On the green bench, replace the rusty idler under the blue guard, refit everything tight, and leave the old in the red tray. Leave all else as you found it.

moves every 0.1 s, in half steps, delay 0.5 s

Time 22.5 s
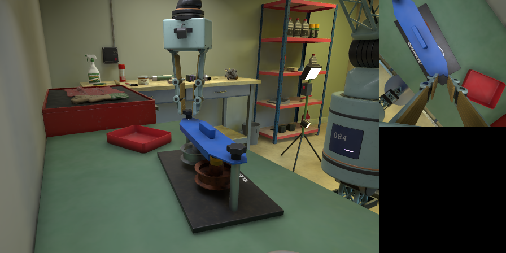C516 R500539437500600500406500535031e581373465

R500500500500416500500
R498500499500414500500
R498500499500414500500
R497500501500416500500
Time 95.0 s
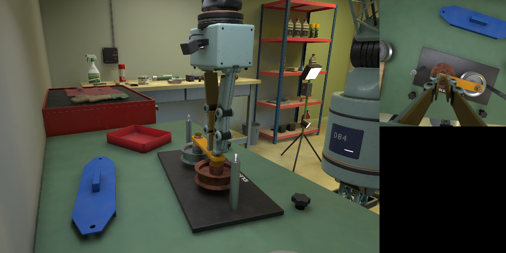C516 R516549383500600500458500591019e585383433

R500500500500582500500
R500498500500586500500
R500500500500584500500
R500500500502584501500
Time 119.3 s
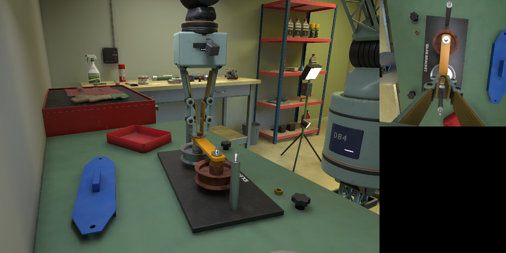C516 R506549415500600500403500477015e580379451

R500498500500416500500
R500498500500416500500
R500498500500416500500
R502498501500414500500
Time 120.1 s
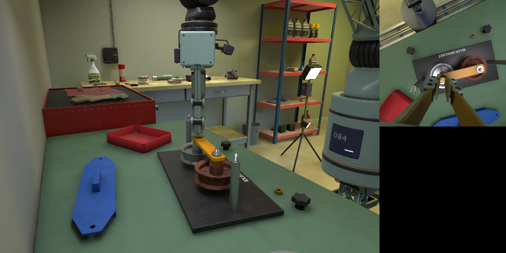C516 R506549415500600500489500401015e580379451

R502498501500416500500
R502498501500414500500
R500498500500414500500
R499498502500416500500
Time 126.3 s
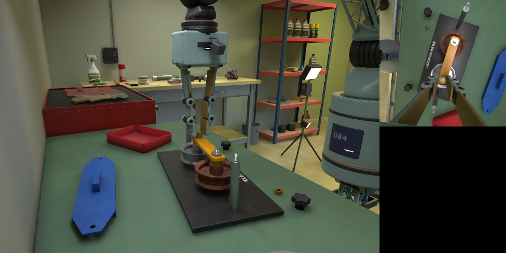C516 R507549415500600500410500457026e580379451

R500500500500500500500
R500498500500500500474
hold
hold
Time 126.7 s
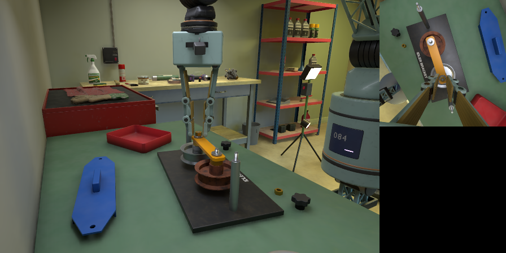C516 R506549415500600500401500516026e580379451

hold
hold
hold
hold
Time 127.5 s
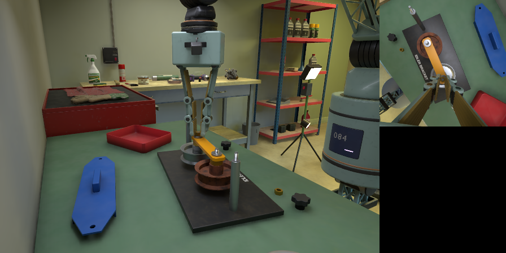C516 R506549415500600500403500526015e580379451

R500500500500416500500
R500500500500416500500
R500500500500414500500
R500500500500414500500
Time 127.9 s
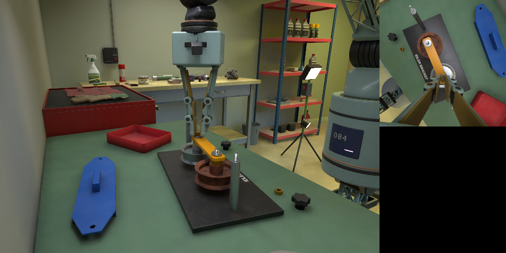C516 R506549415500600500402500522015e580379451

R500500500500416500500
R500500500500416500500
R500500500500416500500
R500500500500416500500
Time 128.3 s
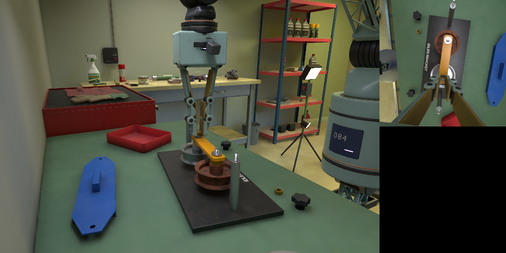C516 R506549415500600500406500466015e580379451

R500500500500416500500
R500500500500414500500
R502500501500414500500
R502500501500416500500
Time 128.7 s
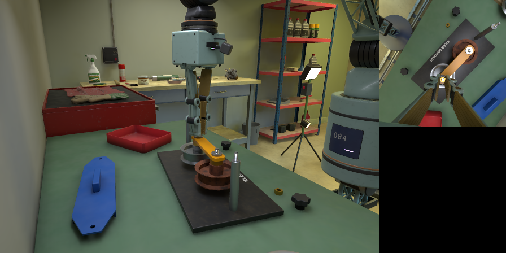C516 R506549415500600500444500417015e580379451

R502500501500416500500
R502500501500416500500
R502500501500414500500
R502500501500414500500
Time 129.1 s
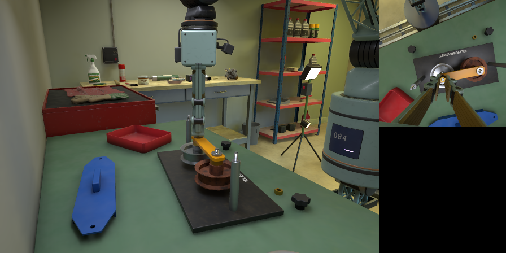C516 R506549415500600500502500400015e580379451

R500500500500416500500
R500500500500416500500
R500500500500416500500
R499500502500414500500
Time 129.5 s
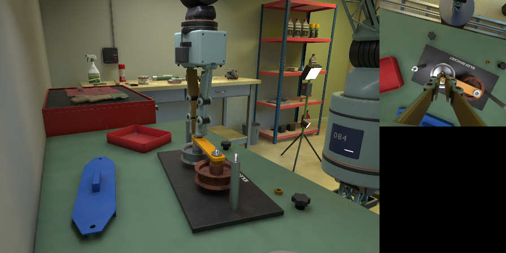C516 R506549415500600500553500415015e580379451

R499500502500414500500
R500500500500414500500
R500500500500416500500
R500500500500416500500
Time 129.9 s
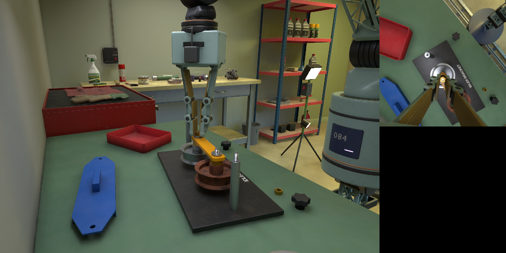C516 R506549415500600500592500462015e580379451

R499500502500416500500
R499500502500414500500
R499500502500416500500
R500500500502416501500
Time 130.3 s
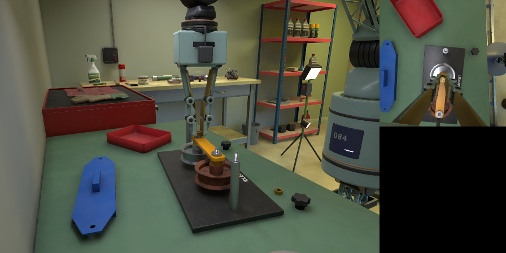C516 R506549415500600500597500523015e580379451

R500500500500416500500
R500500500500414500500
R499500502500416500500
R500500500500436500500
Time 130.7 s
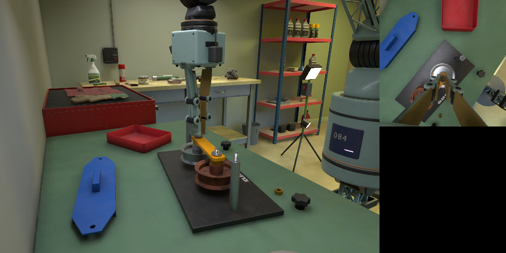C516 R507549415500600500560500580015e580379451

R500500500500470500500
hold
hold
R500500500500500500511
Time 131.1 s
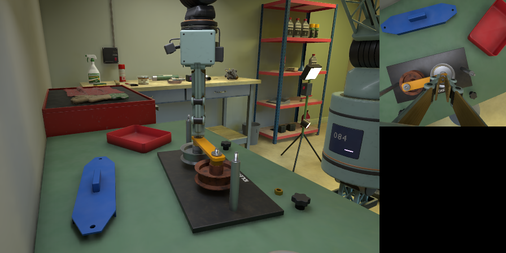C516 R507549415500600500502500600015e580379451

hold
hold
hold
R500500500500508500500
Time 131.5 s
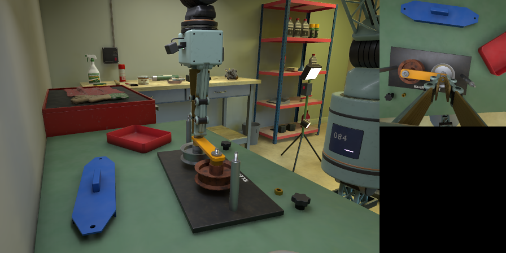C516 R507548415500600500473500596015e580379451

R500500500500538500500
R500500500500568500500
R500500500500584500500
R500500500500586500500
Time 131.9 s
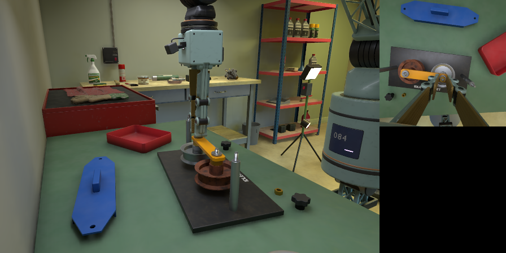C516 R507548415500600500473500596026e580379451

R500500500500586500500
R500500500500584500500
R500500500500584500500
R500500500500586500500
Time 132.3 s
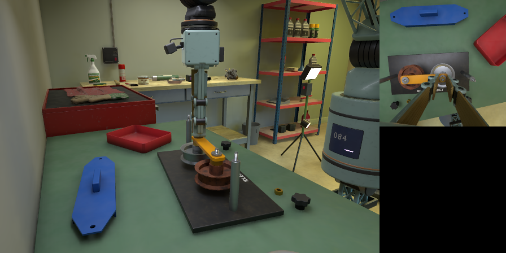C516 R507549415500600500498500600026e580379451

R500500500500586500500
R500500500502584501500
R500500500502584501500
R500500500500584500500
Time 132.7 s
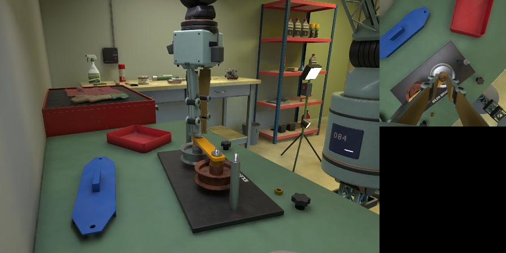C516 R507548415500600500557500582026e580379451

R500500500500584500500
R500500500500584500500
R500502500500584500500
R500500500500586500500
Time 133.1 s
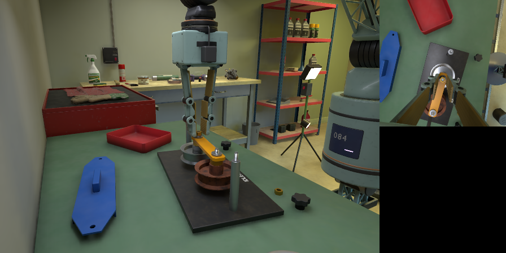C516 R507548415500600500594500533026e580379451

R500500500500586500500
R500500500500584500500
R500500500500584500500
R500500500500584500500
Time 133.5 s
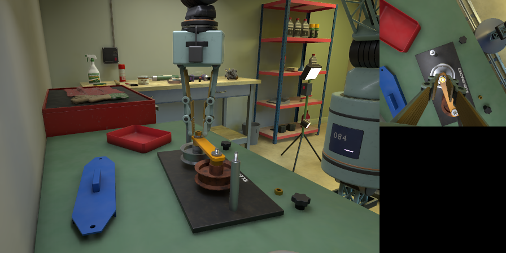C516 R506548415500600500598500480026e580379451

R500500500500584500500
R500500500500586500500
R500500500500584500500
R500500500500584500500
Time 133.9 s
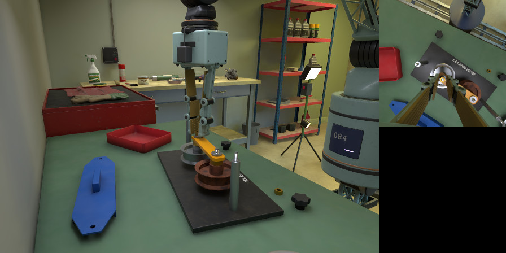C516 R507549415500600500562500422026e580379451

R500500500500584500500
R500500500500584500500
R500500500500584500500
R500500500500586500500
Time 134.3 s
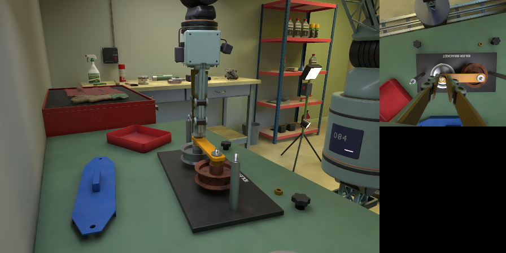C516 R507549415500600500505500400026e580379451

R500500500500586500500
R500500500500584500500
R500500500500584500500
R500500500500584500500
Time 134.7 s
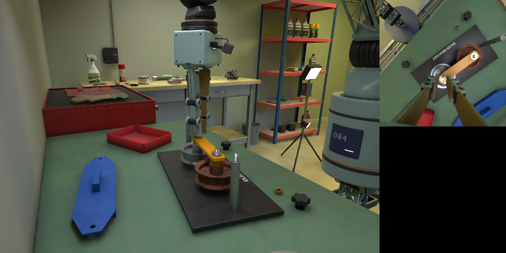C516 R507549415500600500447500415026e580379451

R500500500500584500500
R500500500500572500500
R500500500500540500500
hold
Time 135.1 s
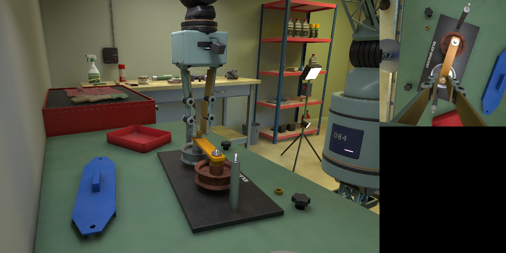C516 R507549415500600500407500462026e580379451

hold
R500500500500500500474
hold
hold
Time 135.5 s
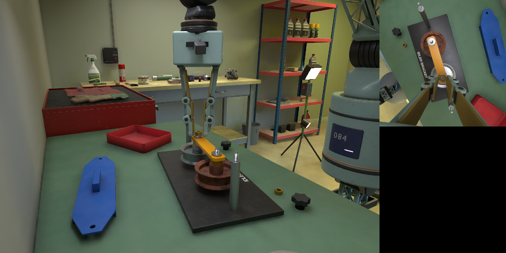C516 R507549415500600500402501520026e580379451

hold
hold
hold
hold
hold
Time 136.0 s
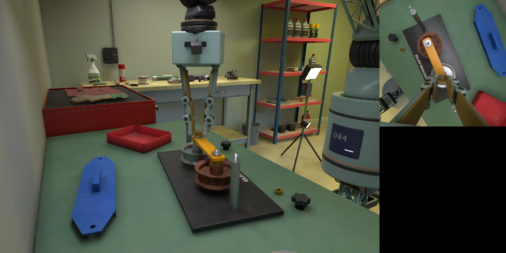C516 R507549415500600500403500526026e580379451

R500500500500486500500
R500500500500456500500
R500500500500428500500
R500500500500416500500
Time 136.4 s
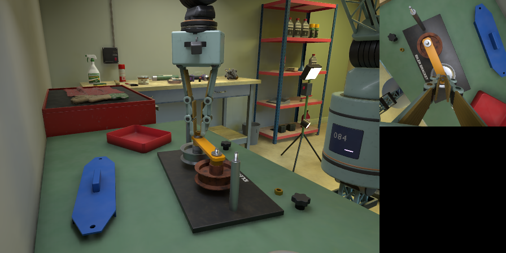C516 R506549415500600500403500526015e580379451

R500500500500416500500
R500500500500416500500
R500500500500416500500
R500500500500414500500
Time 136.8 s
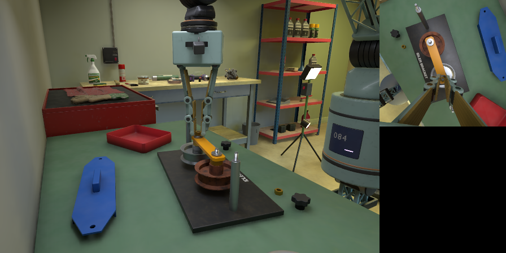C516 R506549415500600500401500512015e580379451

R500500500500414500500
R500500500500414500500
R502500501500416500500
R502500501500416500500
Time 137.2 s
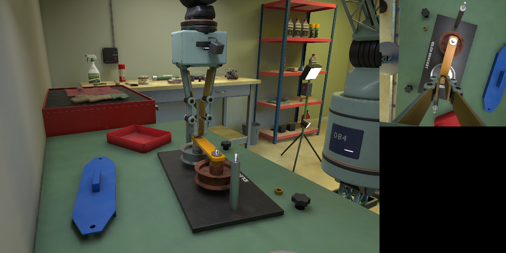C516 R506549415500600500412500453015e580379451

R502500501500416500500
R502500501500414500500
R502500501500416500500
R502500501500416500500
